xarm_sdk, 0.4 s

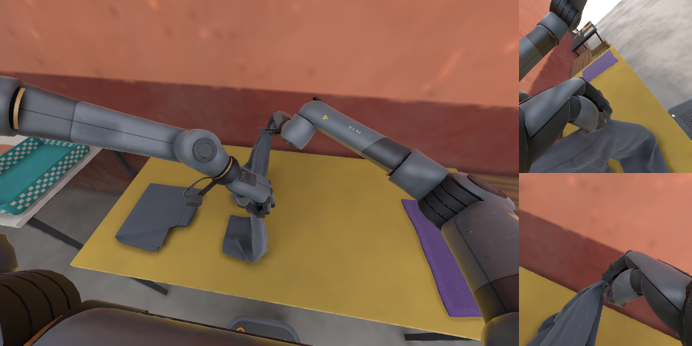R 718 59 523, 35 35 -87, 93 1 37, 0, tips 18 46 120, 25 59 124, 6 57 124, -13 53 121. L 373 60 528, 0 0 -100, -10 99 0, 0, tips 17 -48 119, 24 -56 123, 6 -59 124, -13 -55 121. Base. Head 9 49. Camera 128 12 963, 65 10 -75, 15 -99 0
right.set_servo_cartesian([718.3, 59.0, 522.6, 156.8, -18.6, 98.6])
right.set_gripper_position(0)
right.move_thumb(17.6, 45.6, 120.3)
right.move_index(24.6, 58.9, 124.5)
right.move_middle(5.6, 56.9, 124.0)
right.move_ring(-13.1, 52.6, 121.0)
left.set_servo_cartesian([373.1, 60.0, 527.9, -179.9, -0.1, -174.1])
left.set_gripper_position(0)
left.move_thumb(17.3, -48.3, 119.4)
left.move_index(24.4, -56.2, 122.9)
left.move_middle(5.6, -58.9, 124.1)
left.move_ring(-13.2, -54.7, 121.4)
base.move(0.0, 0.0, 0.0)
head.move(8.6, 48.7)

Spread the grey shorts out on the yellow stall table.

right.set_servo_cartesian([717.5, 4.0, 474.5, 158.7, -16.3, 96.8])
right.move_thumb(20.7, 64.2, 111.2)
right.move_index(23.6, 41.8, 117.3)
right.move_middle(5.6, 49.0, 120.2)
right.move_ring(-13.2, 52.5, 121.0)
left.set_servo_cartesian([373.5, 5.1, 480.3, -179.4, -0.1, -175.2])
left.move_thumb(20.5, -63.7, 111.3)
left.move_index(23.4, -45.5, 118.8)
left.move_middle(5.6, -51.0, 120.3)
left.move_ring(-13.4, -54.6, 121.4)
head.move(8.7, 48.6)
